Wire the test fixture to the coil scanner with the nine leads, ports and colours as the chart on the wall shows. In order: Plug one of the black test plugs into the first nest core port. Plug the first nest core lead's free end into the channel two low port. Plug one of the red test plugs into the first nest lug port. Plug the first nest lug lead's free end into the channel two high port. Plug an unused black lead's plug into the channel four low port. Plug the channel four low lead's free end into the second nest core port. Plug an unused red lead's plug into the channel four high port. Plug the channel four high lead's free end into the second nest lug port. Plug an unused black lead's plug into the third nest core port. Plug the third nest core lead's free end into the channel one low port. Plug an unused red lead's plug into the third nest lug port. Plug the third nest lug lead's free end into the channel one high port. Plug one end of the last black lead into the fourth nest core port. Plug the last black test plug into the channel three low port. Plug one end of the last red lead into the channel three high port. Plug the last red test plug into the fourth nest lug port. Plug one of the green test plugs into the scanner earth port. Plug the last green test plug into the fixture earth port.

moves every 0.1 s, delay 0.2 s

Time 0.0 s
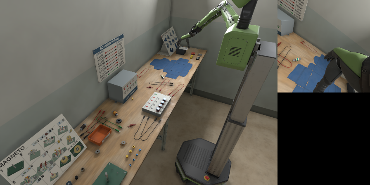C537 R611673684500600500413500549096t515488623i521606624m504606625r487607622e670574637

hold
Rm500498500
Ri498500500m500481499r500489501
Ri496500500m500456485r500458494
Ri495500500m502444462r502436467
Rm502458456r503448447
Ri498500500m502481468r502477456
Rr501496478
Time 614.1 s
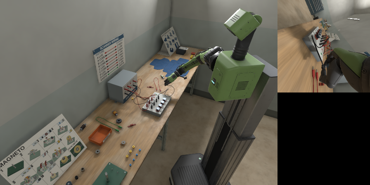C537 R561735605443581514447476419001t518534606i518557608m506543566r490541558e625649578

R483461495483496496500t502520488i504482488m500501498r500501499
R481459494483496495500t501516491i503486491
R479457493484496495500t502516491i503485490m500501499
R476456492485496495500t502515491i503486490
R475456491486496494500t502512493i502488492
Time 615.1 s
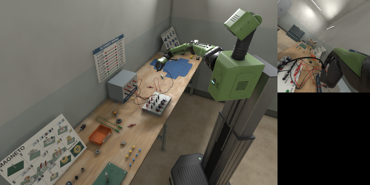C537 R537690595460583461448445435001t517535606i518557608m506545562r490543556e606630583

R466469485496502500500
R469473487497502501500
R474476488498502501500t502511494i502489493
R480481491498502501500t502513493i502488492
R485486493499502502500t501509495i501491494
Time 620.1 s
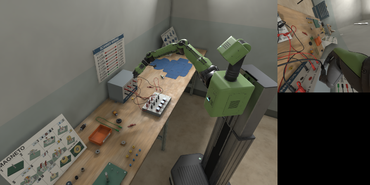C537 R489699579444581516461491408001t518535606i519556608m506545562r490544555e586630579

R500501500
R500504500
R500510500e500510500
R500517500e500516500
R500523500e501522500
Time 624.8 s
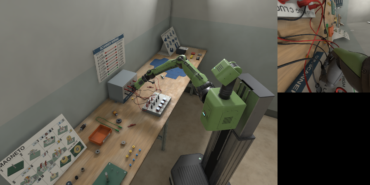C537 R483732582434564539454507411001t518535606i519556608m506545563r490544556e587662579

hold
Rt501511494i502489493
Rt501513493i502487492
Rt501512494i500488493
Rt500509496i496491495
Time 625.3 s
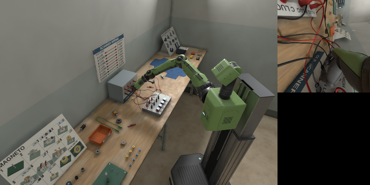C537 R483732582434564541454509412001t518535606i524556608m506545563r490544556e586662579

Rt501511494i501489493
Rt502513493i503488493
Rt502515491i503486491
R498498501503500499500t502517490i504484490
R496498501505500499500t502519488i504483488
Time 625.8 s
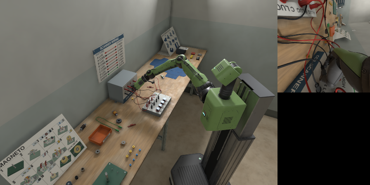C537 R483732582434564540454509411001t518535607i518556608m506545563r490544556e586662579

R495499501506500499500t502520487i504482487
R496501502505500498500
R497499502504500498500i504481487
R497499502503500499500
R497500503502501500500
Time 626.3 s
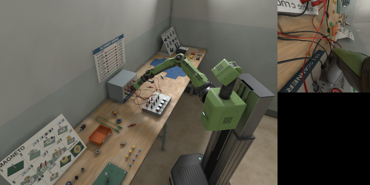C537 R481732582436562545455518412001t518535607i519556608m506545563r490544556e582658577

R497501504502501499500
R497502503503500498500
R496502503504500498500
R496502502504500499500
R495502502503500499500
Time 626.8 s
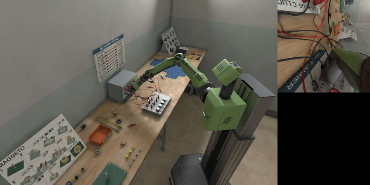C537 R481732582437561548456522413001t518535606i519556608m506545563r490544556e580656575

R495501502
R495500503
R495500504501502500500
R496500504
R496501505502502500500
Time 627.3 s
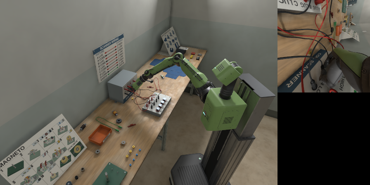C537 R480732583437560549456525414001t518535607i519556608m506545563r490544556e579655574

R495502505503502499500
R494502504503502498500
R494502504503501498500
hold
hold
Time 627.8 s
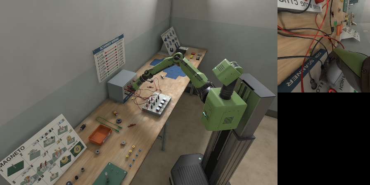C537 R480731583438560550456527414001t518535607i519556608m506545563r490544555e578655574

R497502502498503500500t502520488i504482488
R499501501494504501500t501513493i502488492m500499503r500499502
Rt500503497i500500497m500499506r500499504
Rt500495501i499508499m500499510r500497509
R499501500t499494500i498509499m500499509r500498506
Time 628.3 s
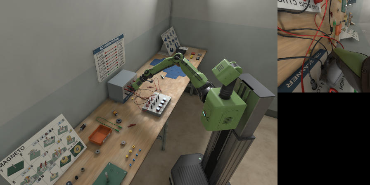C537 R480731583438561548455522414000t518535607i519556609m506544564r490543557e580656575

R499501499t500492501i498510501m500500508r500499504
Rt499495500i498509501m500500503r500500504
Rt500497500r500500505
R500502498499500499500t499496499i498509501m500500499r500500505
R503501496496497499500i498508501r500500504
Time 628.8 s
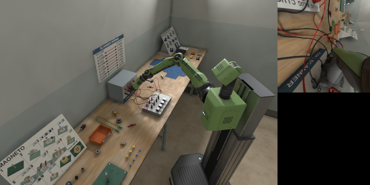C537 R480731584438561549454522414011t517528607i518563607m506543576r490540565e580656575

R506499495494494499500i498507501m500500499
R509497494491491498500t500499500r501500501
R512495493488489498500i499503501
R513491493488488496500t501501501i500499501r500500498
R514485493488488494500i501495500r500500497
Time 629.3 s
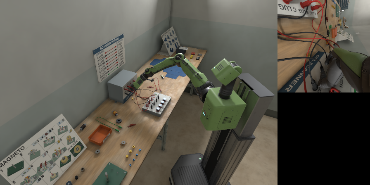C537 R483730581435568534464512407018t517525606i517572608m506543574r490540569e584659578

R513476494489489493500i501494499
R511467495491490493500t500501500i501495499
R508456497492492493500
R507450499494494493500i500499500
R507451507494499492500i500501500
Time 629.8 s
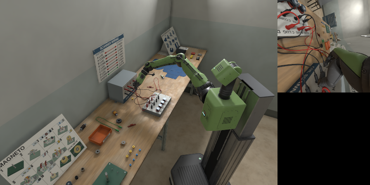C537 R490718577439579506484495401013t518527607i518566608m506543574r490540567e583655576

R508458515493505492500
R509475522493511492500
R510490527492514493500
R510499529492515493500
R511503529492515493500
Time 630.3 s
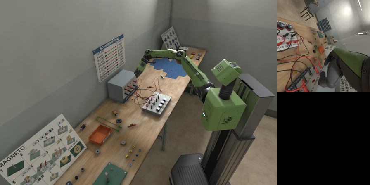C537 R494698584451587499475485404013t517527606i518567608m506543574r490540567e582651574

R512504528492515493500
R513505527492515493500
R514506526492515493500
R515506525492515493500
R517508523491514493500
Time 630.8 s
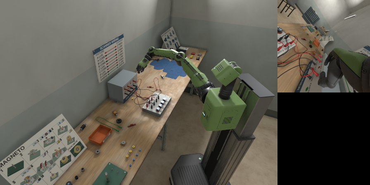C537 R502700600462593498447476419013t517527606i518567608m506543574r490540567e584656577

R518510521491514493500
R520512520491514492500
R521513518490513492500
R522515515490512492500
R523518513490512491500
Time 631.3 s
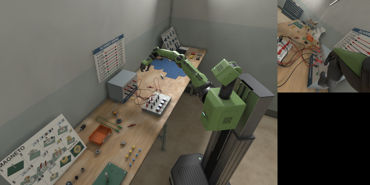C537 R512706612474596490424473441013t517527606i518567608m506543574r490540567e586663579

R524521510489511490500
R525522507489511490500
R526523506489510490500e508513504
R528525503488509489500
R529526502488509489500
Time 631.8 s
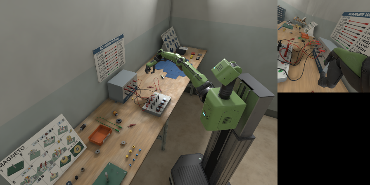C537 R525716617487596474409478464013t517527606i518567608m506543574r490540567e590669582

R528524501488509489500
R530527499488509489500
R529528499490508489500
R523531499493507492500
R517533498496506494500
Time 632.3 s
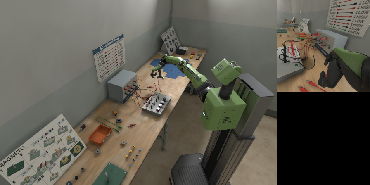C537 R542731617500589454402492484013t517527606i518567608m506543574r490540567e596678583

R511529498498505497500
R506522499500503499500
R502512500501501499500
R500504500
hold
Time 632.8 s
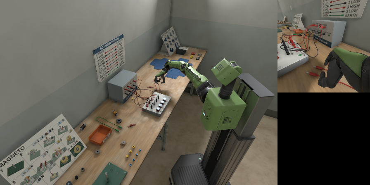C537 R549745617502586449400499494013t517527606i518567608m506543574r490540567e601683584

R500499500500500500500
R500500499
R501506490497498500500
R503513481494496500500
R505518478493496499500
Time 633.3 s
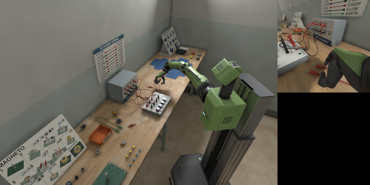C537 R549747615504585448400500493013t517527606i518567608m506543574r490540567e601683584

R505519481495497499500
R506516488497499500500
R507512495
R505506498
R501502499
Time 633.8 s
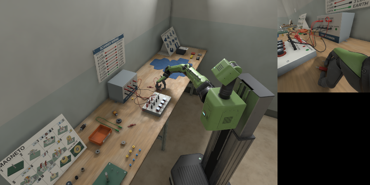C537 R553755607506581442401500489013t517527606i518567608m506543574r490540567e605686584

hold
hold
hold
hold
hold
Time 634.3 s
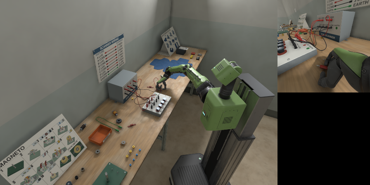C537 R553756606506581442401500489013t517527606i518567608m506543574r490540567e605686584

hold
hold
R502501500
R503503500
R503504500501500500500
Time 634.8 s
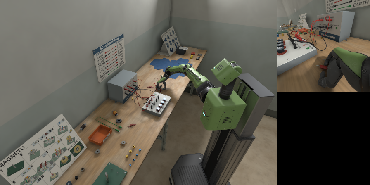C537 R553756606506581442401500489013t517527606i518567608m506543574r490540567e605686584

R501505500
R500505500502500500500
R500500500500500500500
Rr500501500
hold
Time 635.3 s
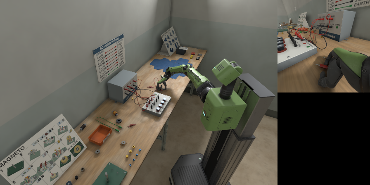C537 R554757607506582444401499489013t517527606i518567608m506543574r490540566e605687584

hold
Rr499500500
hold
Rt500504500i500496500
Rt500505500i500495500
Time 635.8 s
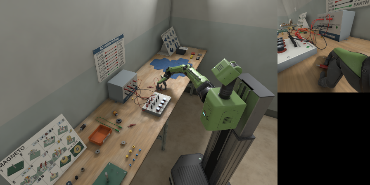C537 R554757607506582443401499489013t517527606i518567608m506543574r490540566e605687584

Rr501500500
Rt500503500i501495500
Ri501495500
Rt500502500i501495500
Rt500502500i500495500
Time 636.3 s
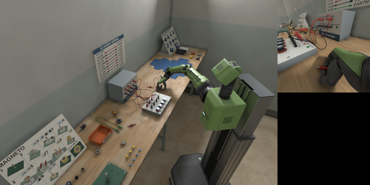C537 R554757607506582443401500489004t517532607i518560608m506543574r490540566e605687584

Rt500503500i500495500
Rt500502498i500497498
Rt501510494i502490494m500500498r500500498
Rt503518490i504484489m500500497r500500497
Rt502515492i503486492m500500497
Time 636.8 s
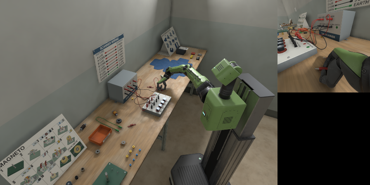C537 R554757607506582443401500489001t517534606i519556607m506543574r490540565e605687584

Rt501513493i502487493m500500497r500500497
Rm500500497r500500497
Ri502487492m500500497
Rm500500497r500500497
Rt500509495i499491495m500500497
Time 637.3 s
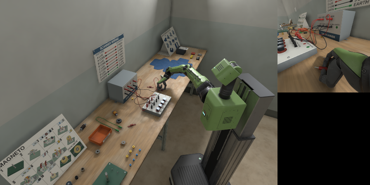C537 R554757607506582443401500489000t518535607i521556608m506543569r490540560e605687584

Ri500492495m500500497r500501497
Rm500500497
hold
Rm500501498r500501499
hold
hold
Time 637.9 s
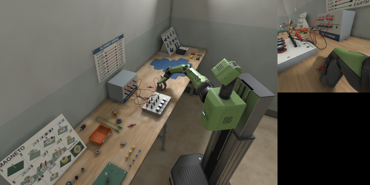C537 R554757607506582443401500489000t518535606i519556608m506544563r490542556e605687584

R497487504498501499500
R492473509497503498500
R485465515498507497500
R480462520499512496500
R477465523500516496500
R476471524501518497500
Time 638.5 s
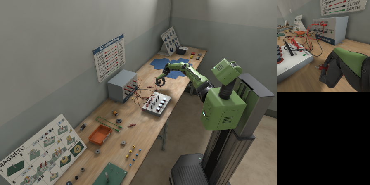C537 R548743613503580440400504500000t518535606i519556608m506544563r490542556e601683584

R475476524503518499500r499501499
R474479524504518500500t501509495i502491495
R474482525505518500500
R475484526506518501500
R477486527507518502500t501511494i502489493
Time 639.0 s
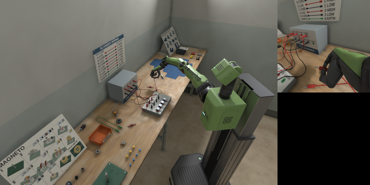C537 R533730626486583446406505533000t518535606i519556608m506544563r489543555e595677583

R478487528509517503500t501513493i502487492
R479487529510516503500t501515491i503486490
R480487528511516503500t501517490i503484489
R482487528512515503500t501518489i504483488
R483487528513514504500
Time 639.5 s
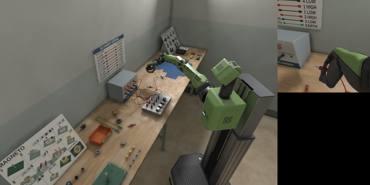C537 R520723642468589468421494561000t518535606i519556608m506544563r489543555e591673582

R483486527514513505500
R485486525514513504500
R486485524514512504500
R486483522515512505500
R487482520515511505500
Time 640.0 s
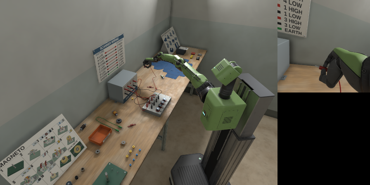C537 R511715658456590499439471574000t518535606i519556608m506544563r489543555e587670580

R488481518516510505500
R489480516516510504500t501516490i504484489m500501499
R490479514516510504500t500514491i503485490
R492478511516509505500t500512493i503488492
R495478509516509505500t500508496i502491495
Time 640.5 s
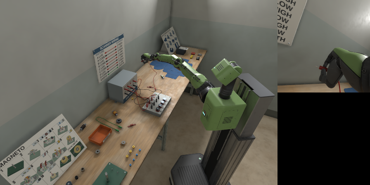C537 R505704668452581534457445572000t518535606i519556608m506545562r489543555e583667579

R497477508517509504500
R499476507517509503500
R501477505516510503500
R503478503516510504500
R507480502515511503500
